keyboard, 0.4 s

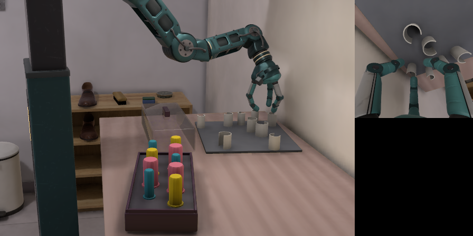R 308 406 1497, 9 99 10, -58 -3 81, 49, tips 0 -33 153, 28 16 153, -28 16 153. Base. Camera 1279, 0 29 96, 100 -1 0

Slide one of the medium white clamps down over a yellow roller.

> d29 f15 w44 i1 q5 l1
